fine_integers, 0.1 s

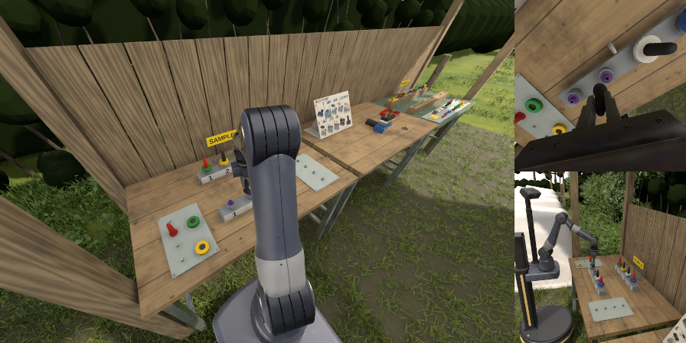R 491 -147 1016, -1 0 -100, -30 -95 0, 18. Base. Camera 11 107 1579, 62 -41 -67, -55 -84 0
49149,-14683,101611,-31029,4790,124,1803,0,0,0

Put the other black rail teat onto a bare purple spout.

49695,-16622,101397,-31215,3656,5,1645,3,-14,-1
